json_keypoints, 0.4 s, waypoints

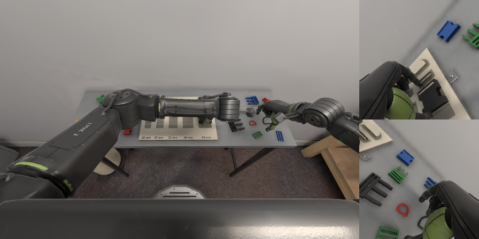R 418 -358 50, -1 1 -100, 98 18 -1, 48, tips 15 4 124, 15 89 125, 6 44 74, -10 40 66, -21 39 60. L 450 -113 45, 3 21 -98, -100 0 -3, 37, tips 15 -11 124, 15 -82 125, 6 -43 72, -10 -41 62, -21 -39 57. Base. Head 0 57. Camera 92 -4 569, 54 0 -84, 0 -100 0
{"right": {"points": [418.5, -358.8, 170.3, 384.5, -363.9, 50.5, 450.9, -351.4, 50.1], "thumb": [15.3, 4.0, 124.0], "index": [15.2, 89.3, 125.3], "middle": [6.0, 43.8, 73.9], "ring": [-9.6, 40.0, 66.0], "little": [-21.3, 38.8, 59.9]}, "left": {"points": [446.7, -139.0, 162.3, 422.1, -113.3, 44.3, 478.7, -113.3, 46.1], "thumb": [14.7, -10.9, 124.0], "index": [15.1, -82.1, 125.4], "middle": [6.1, -43.0, 72.0], "ring": [-10.1, -40.8, 62.5], "little": [-21.4, -39.2, 56.8]}, "base": [0.0, 0.0, 0.000], "head": [-0.001, 1.002]}

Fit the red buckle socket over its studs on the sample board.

{"right": {"points": [418.5, -358.3, 170.5, 384.6, -363.6, 50.6, 450.7, -351.1, 50.3], "thumb": [15.3, 4.1, 124.0], "index": [15.4, 89.4, 124.8], "middle": [6.0, 43.8, 74.0], "little": [-21.0, 38.8, 60.0]}, "left": {"points": [431.0, -39.1, 170.0, 410.0, -20.0, 51.0, 457.6, -20.0, 52.1], "thumb": [15.2, -14.4, 124.1], "index": [15.0, -77.3, 125.4], "middle": [6.1, -43.3, 73.9], "ring": [-10.1, -40.7, 66.4], "little": [-21.1, -39.2, 59.4]}, "base": [-0.1, -0.1, 0.000]}
